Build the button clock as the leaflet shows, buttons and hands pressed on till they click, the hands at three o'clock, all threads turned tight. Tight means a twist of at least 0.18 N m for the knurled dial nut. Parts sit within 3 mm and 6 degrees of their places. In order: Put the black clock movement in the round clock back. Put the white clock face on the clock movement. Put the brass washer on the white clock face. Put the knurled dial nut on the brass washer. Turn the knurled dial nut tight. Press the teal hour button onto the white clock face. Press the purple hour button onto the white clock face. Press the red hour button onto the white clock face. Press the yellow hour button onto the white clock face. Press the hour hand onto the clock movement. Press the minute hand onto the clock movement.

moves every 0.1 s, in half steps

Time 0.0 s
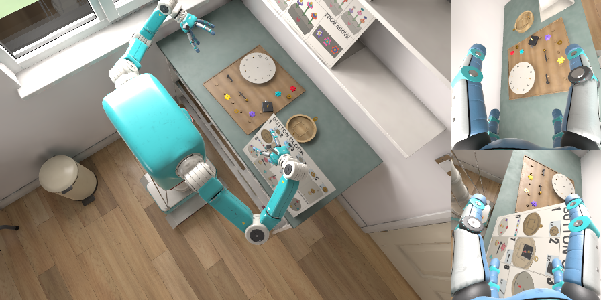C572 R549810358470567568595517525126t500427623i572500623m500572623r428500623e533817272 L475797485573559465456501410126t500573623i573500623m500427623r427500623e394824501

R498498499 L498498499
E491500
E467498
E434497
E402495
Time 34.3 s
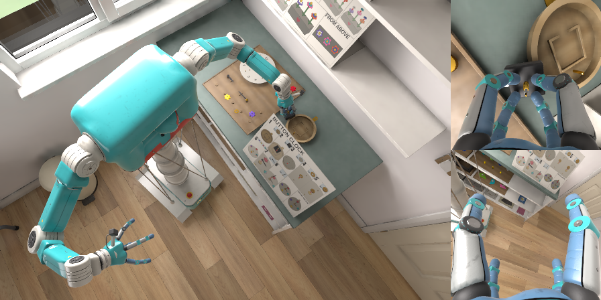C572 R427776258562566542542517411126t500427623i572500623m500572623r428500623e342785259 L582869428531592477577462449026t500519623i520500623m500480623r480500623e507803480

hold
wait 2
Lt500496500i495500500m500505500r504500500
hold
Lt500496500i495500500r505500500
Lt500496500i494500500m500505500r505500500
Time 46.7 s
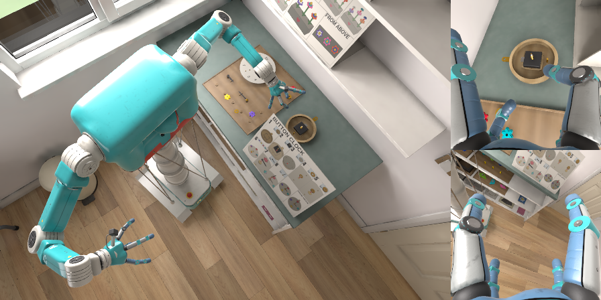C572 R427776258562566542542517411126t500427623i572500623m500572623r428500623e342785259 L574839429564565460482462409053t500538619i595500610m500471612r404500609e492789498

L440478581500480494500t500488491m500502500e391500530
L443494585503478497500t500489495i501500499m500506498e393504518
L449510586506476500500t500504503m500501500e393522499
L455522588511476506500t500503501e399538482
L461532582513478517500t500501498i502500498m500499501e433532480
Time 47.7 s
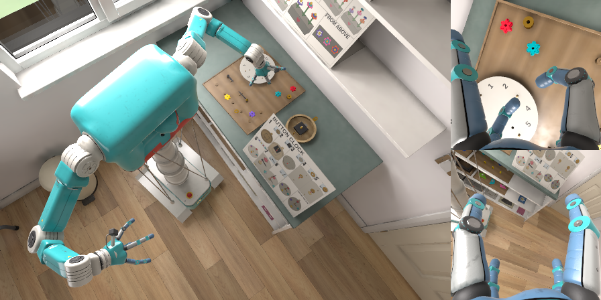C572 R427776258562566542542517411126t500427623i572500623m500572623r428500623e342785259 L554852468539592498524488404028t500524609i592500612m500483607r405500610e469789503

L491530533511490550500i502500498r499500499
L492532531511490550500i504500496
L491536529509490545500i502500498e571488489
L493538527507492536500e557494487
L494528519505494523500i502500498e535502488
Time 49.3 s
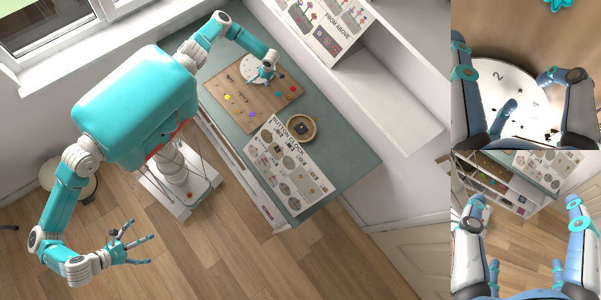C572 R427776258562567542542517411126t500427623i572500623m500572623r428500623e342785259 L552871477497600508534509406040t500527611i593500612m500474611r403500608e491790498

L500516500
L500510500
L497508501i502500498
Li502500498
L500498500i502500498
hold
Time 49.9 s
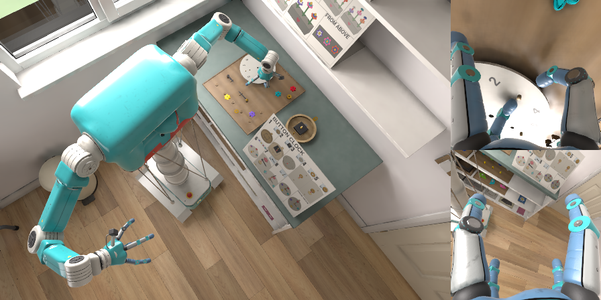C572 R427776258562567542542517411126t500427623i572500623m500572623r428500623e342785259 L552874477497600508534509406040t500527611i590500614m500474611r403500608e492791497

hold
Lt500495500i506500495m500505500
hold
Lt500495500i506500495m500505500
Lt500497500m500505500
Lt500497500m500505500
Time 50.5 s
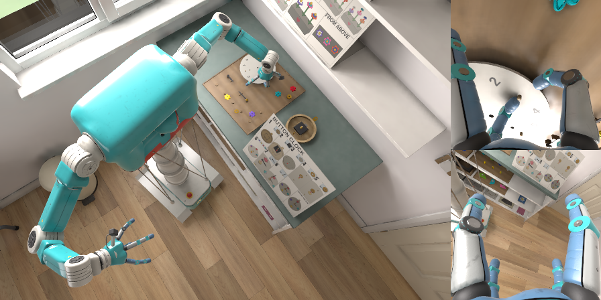C572 R427776258562567542542517411126t500427623i572500623m500572623r428500623e342785259 L552874477497600508534509406029t500521611i596500609m500479611r403500608e492791497

Lt500497500m500500499
Lt500500499m500502499
Lt500498498i499500501m500506497r502500502
Li498500501m500507497r503500503
Lt500497498i498500502
Lt500496498m500507497
Li496500503m500507497r502500501
Lt500495497i498500502m500508496r502500501
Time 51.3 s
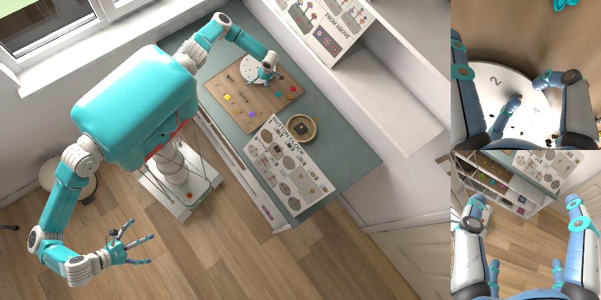C572 R427776258562566542542517411126t500427623i572500623m500572623r428500623e342785259 L552874477497600508534509406026t500520611i594500611m500481610r407500611e492791497

Lt500494497m500509496r501500501
Lt500493496i498500502m500510495r503500503
Li499500501m500511495r504500503
Lt500492495m500512494r502500501
hold
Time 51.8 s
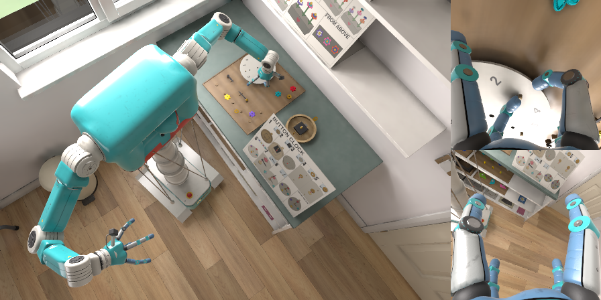C572 R427776258562566542542517411126t500427623i572500623m500572623r428500623e342785259 L552874477497600508534509406026t500520611i591500613m500481611r411500614e492791497

Lt500491494m500513492r502500501
hold
Lt500490493i499500501m500515491r503500503
hold
Lt500488492m500516490r503500502
Lm500517489r499500499
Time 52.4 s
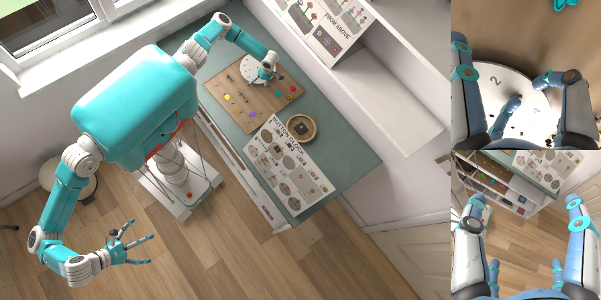C572 R427776258562566542542517411126t500427623i572500623m500572623r428500623e342785259 L552874477497600508534509406026t500520611i591500613m500481611r413500616e492791497

hold
Lt500487491i499500501m500518488r500500499
Lm500519488r502500501
Lt500486490m500520487r504500502
hold
Lt500485489i499500501m500521485r503500502
hold
Lt500484488m500522484r502500502
Li499500501m500523483r502500501
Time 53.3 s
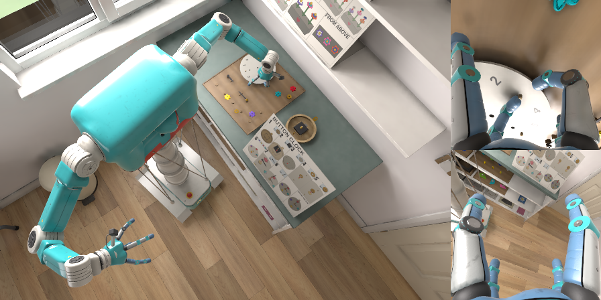C572 R427776258562566542542517411126t500427623i572500623m500572623r428500623e342785259 L552874477497600508534509406026t500520611i589500615m500481611r417500618e492791497

hold
Lt500483487i499500501m500524482r502500501
Lt500482486m500525481r502500501
hold
Lt500481485i499500501m500526480r502500501
Lt500481484m500526478
hold
Lt500480483i499500501m500528477r502500501
L500496500
L500490500t500479482i498500501m500529475r502500501
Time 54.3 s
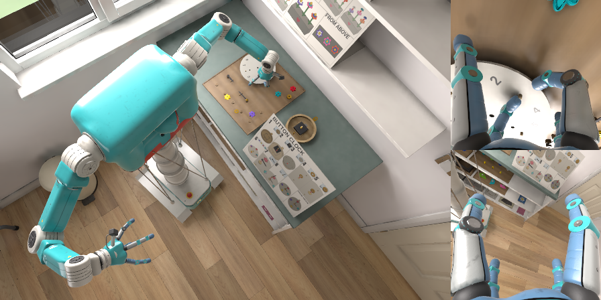C572 R427776258562567542542517411126t500427623i572500623m500572623r428500623e342785259 L552873477497600508534509406026t500520611i586500617m500481611r422500621e492791497

L500480500
L499472502t500479481m500530472r502500501
L499470502
L500478500
L504482495
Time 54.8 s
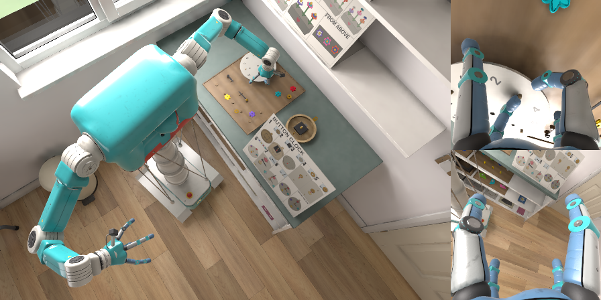C572 R427776258562567542542517411126t500427623i572500623m500572623r428500623e342785259 L552868477497600508534508406025t500519611i581500620m500480612r424500621e491788499

L519466475
L534456454500498500500e534500486
L544468443500492500500e545514472
L548486436500488500500e552524462
L551494432500486500500
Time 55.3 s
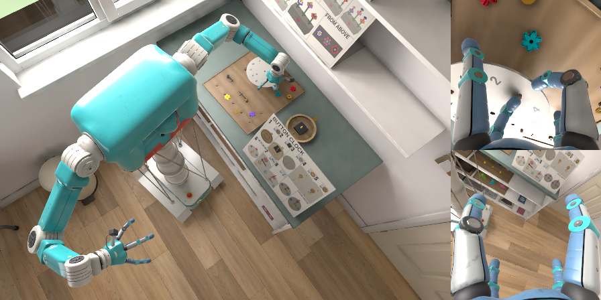C572 R427776258562566542542517411126t500427623i572500623m500572623r428500623e342785259 L563861463497600507540508409025t500519611i581500620m500480612r424500621e501790494

L551496432500488500500
L551498432501488498500
L549498432501488498500
L549498432500488500500e548526436
L551498432500488500500
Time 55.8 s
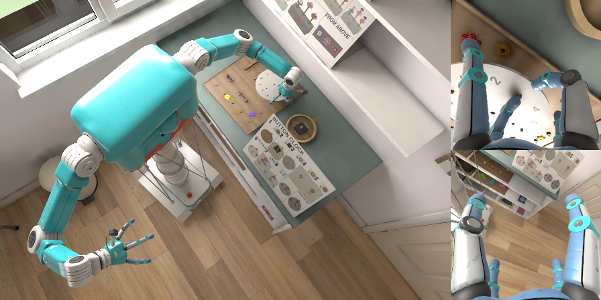C572 R427776258562567541541517411126t500427623i572500623m500572623r428500623e342785259 L577861444496600507550508414025t500519611i581500620m500480612r424500621e516796478

L551498432501488498500
L549496432501488498500t500480483m500530470r501500500
L549498432500488500500
L551498434500488500500
L549496434499488497500
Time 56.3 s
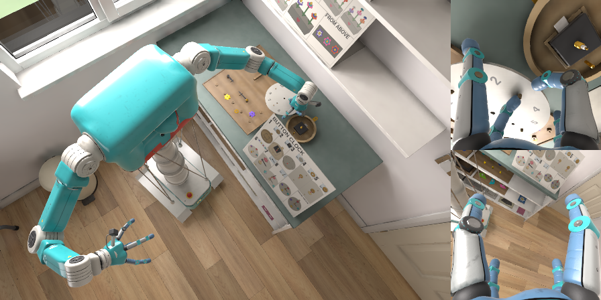C572 R427776258562567542541517411126t500427623i572500623m500572623r428500623e342785259 L591862425496600506560507421025t500519611i581500620m500480612r425500622e529798458

L546496437499488497500
L538496447500490500500e527494424
L527496462500494500500
L512498481
hold
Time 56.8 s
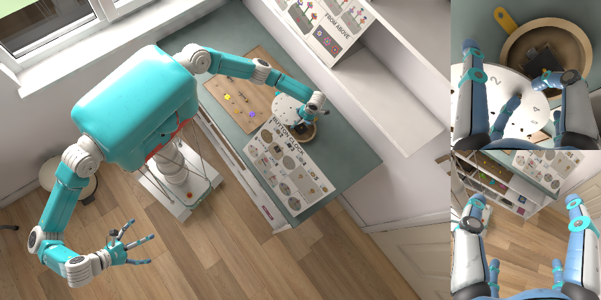C572 R427776258562567542542517411126t500427623i572500623m500572623r428500623e342785259 L599862414496600506565507424025t500519611i581500620m500480612r425500622e536796441

L499496502501500498500
hold
hold
hold
Le506488506
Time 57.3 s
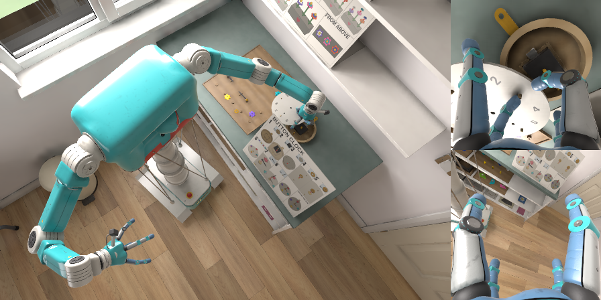C572 R427776258562567542542517411126t500427623i572500623m500572623r428500623e342785259 L599862415497600506565506424025t500519611i581500620m500480612r425500622e536797442

Le511478512
Le513474511
Le511476510
Le512474508
Le513472506
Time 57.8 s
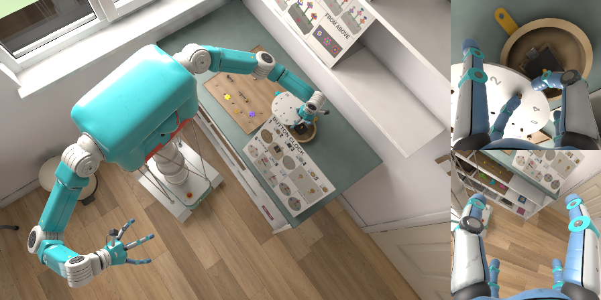C572 R427776258562567542542517411126t500427623i572500623m500572623r428500623e342785259 L599862415497600506565506424025t500519611i581500620m500480612r425500622e539790445

Le513472504
hold
hold
hold
Lm500530469 B504500497
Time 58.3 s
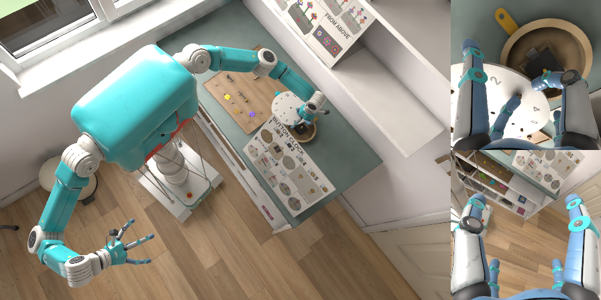C572 R427776258562566542542517411126t500427623i572500623m500572623r428500623e342785259 L599862415497600506565506424025t500519611i581500620m500480612r425500622e540786445

L497498501 B517500488
B530499476
R507502490 L505502489501500503500 B534499470
B529500474
B516500485
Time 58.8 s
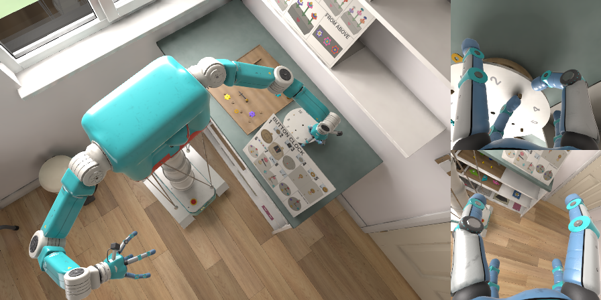C572 R429776247565567537534518408126t500427623i572500623m500572623r428500623e343785256 L613862388497600506558507419025t500519611i581500620m500480612r425500622e555787426

L492492515
R491494510
hold
hold
hold
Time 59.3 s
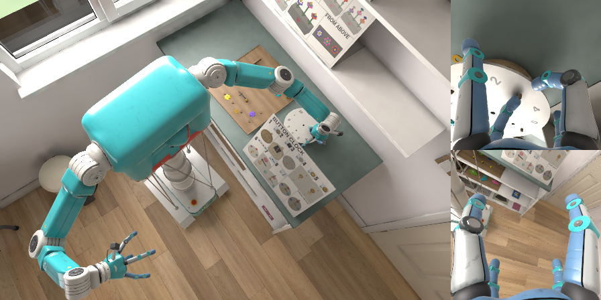C572 R429776247565567537534517408126t500427623i572500623m500572623r428500623e344785256 L613862389497600506559507419025t500519611i581500620m500480612r425500622e556787425

hold
hold
L500496500
hold
B500500500
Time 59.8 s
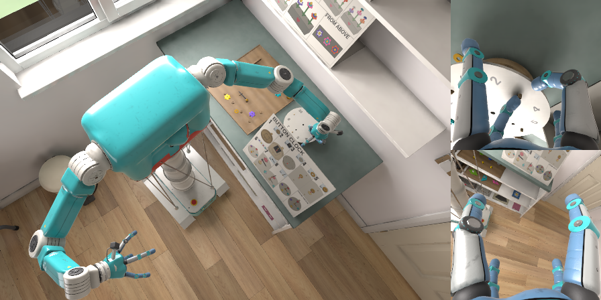C572 R429776247565567537534517408126t500427623i572500623m500572623r428500623e344785256 L612862390497600506559507420025t500519611i581500620m500480612r425500622e556786425

L494496507 B502500500
L489496510 B505500500
L489498512 B508500500
L489498514t500480484m500530468 B510500500
L488496516 B510500500
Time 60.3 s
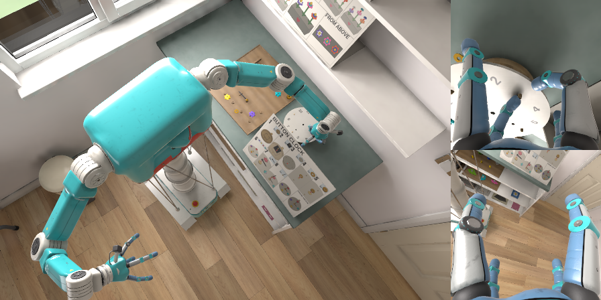C572 R431776245565567537534517408126t500427623i572500623m500572623r428500623e346785253 L612862390497600506559506420025t500519611i581500620m500481612r425500622e558786427

L487498513 B508500500
L492496508 B505500500
hold
L498496501
hold
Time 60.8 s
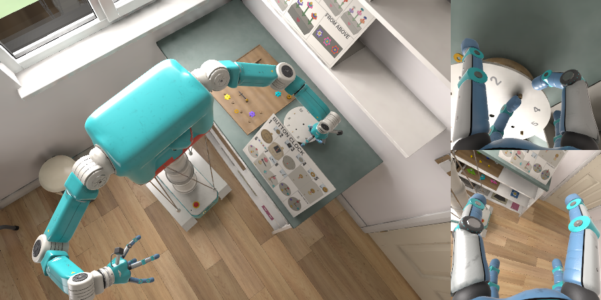C572 R432776244565567537534517408126t500427623i572500623m500572623r428500623e348785252 L612862390497600506559506420025t500520612i581500620m500481611r425500622e559786428

hold
Lt500479482m500529470
hold
hold
L500506500500500502500
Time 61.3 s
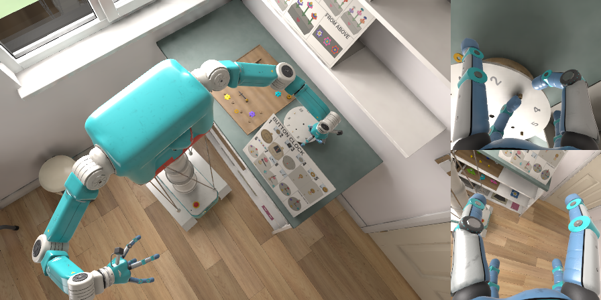C572 R432776244565567537534517408126t500427623i572500623m500572623r428500623e348785251 L612862390497600506559506420025t500520612i581500620m500481611r425500622e559786428

L500514500497500503500
L498518500
L500516502
L500514502
L500510502
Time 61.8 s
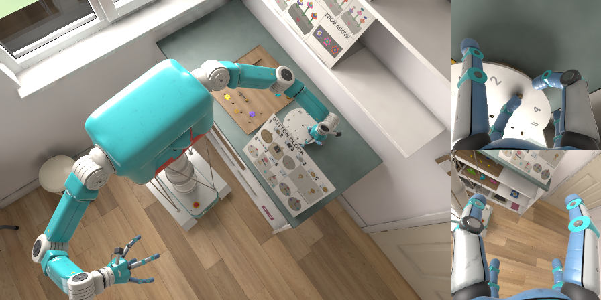C572 R432776244565567537534517408126t500427623i572500623m500572623r428500623e348785252 L612867390496600504559506419025t500520612i581500620m500481611r425500622e558788426

hold
Li503500498m500529471
hold
hold
L498498500
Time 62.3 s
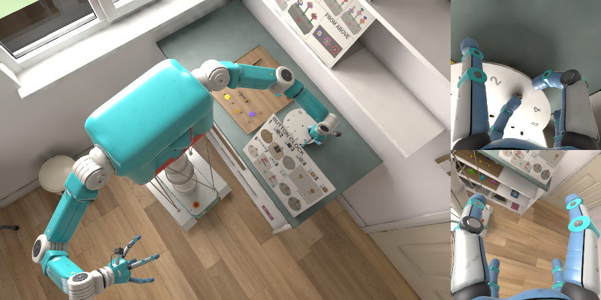C572 R432776244565567537534517408126t500427623i572500623m500572623r428500623e348785252 L612868390496600504559506419025t500520612i581500620m500481611r425500622e558789425

L498500500
L498502500
hold
L500502500
L500506500
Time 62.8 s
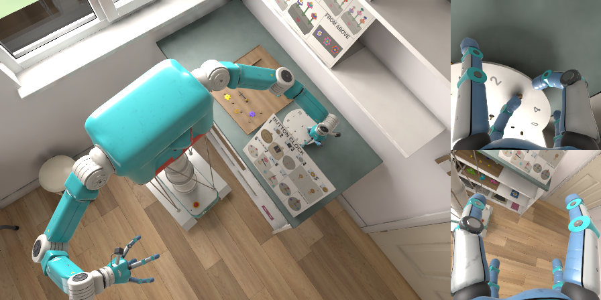C572 R432776244565567537534517408126t500427623i572500623m500572623r428500623e348785252 L612869390496600504559506420025t500520612i582500620m500481611r425500622e558789425

L498508500
L498508501
L500508502
L500508502
L500508500
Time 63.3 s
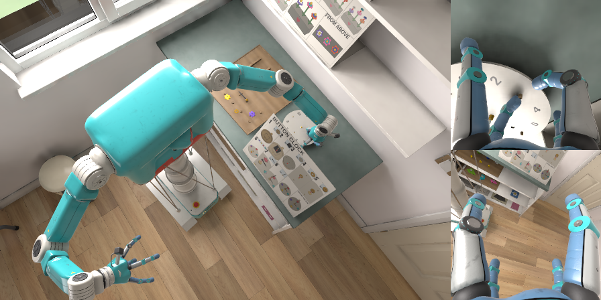C572 R433776244565567537534517408126t500427623i572500623m500572623r428500623e348785252 L612872390496600504559506419025t500520612i582500620m500481611r425500622e557791423

L500506500t500479481m500529473
L498504500
hold
L500496502
hold
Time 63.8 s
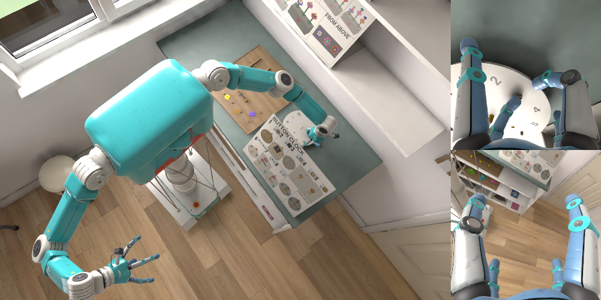C572 R433776244565567537534517408126t500427623i572500623m500572623r428500623e348785252 L612873390496600505559506419025t500520612i582500619m500481611r425500622e557791422

L500498500
hold
hold
hold
Lt500483487i502500499m500524481
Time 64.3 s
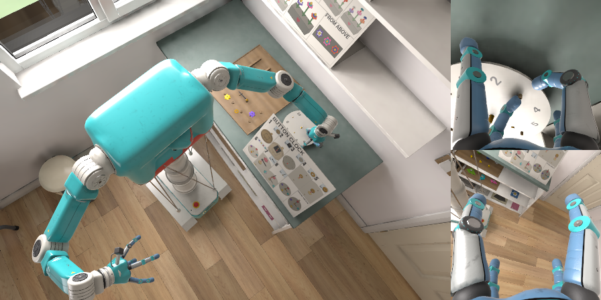C572 R432776244565567537534517408126t500427623i572500623m500572623r428500623e348785252 L612873390496600505559506419025t500520612i582500619m500481611r425500622e557791422

Lt500494496i501500500m500510495
Lt500501500m500499500
Lt500502500m500498500
Lt500504500m500496500
Lt500505500i501500500m500495500
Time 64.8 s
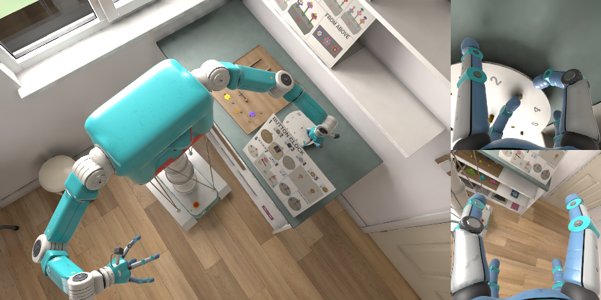C572 R432776244565567537534517408126t500427623i572500623m500572623r428500623e348785252 L612873390495600505559506419030t500523612i581500620m500479611r425500622e557791422

Lt500505499i506500496m500493500r491500495
L498496501t500503499i510500493m500496500r488500494
Lt500501499i508500495r485500491
Li509500493r489500493
Li507500494r491500494
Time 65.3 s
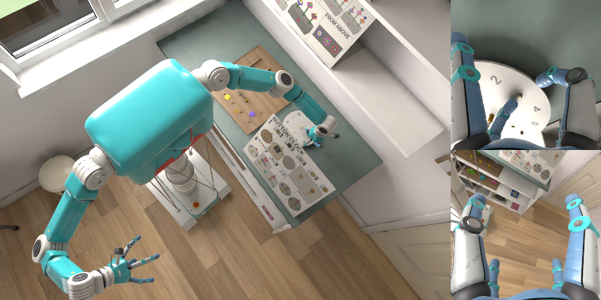C572 R432776244565567537534517408126t500427623i572500623m500572623r428500623e348785252 L612873390495600505559506419039t500526611i590500614m500474611r410500613e557791422

hold
Li505500495r496500496
Li503500497r498500498
L500496500i503500497
L500488500i502500498
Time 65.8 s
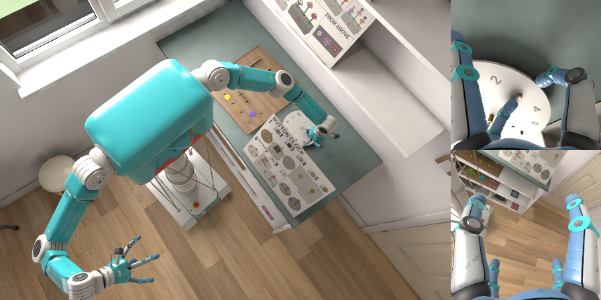C572 R432776244565567537534517408126t500427623i572500623m500572623r428500623e348785252 L612872390495600505559506419038t500526611i592500612m500474611r404500609e557791422

L500480500i504500496
L498472501
L498466501
L500456502
L500454502
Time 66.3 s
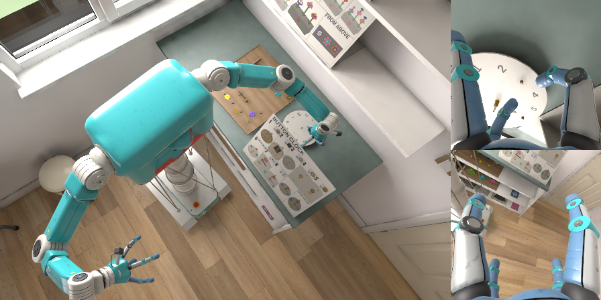C572 R433776244565567537534517408126t500427623i572500623m500572623r428500623e348785251 L612863390496600505559506420038t500526611i592500612m500474611r404500609e558787427

L498470501
L498488501
hold
hold
hold
Le494514499
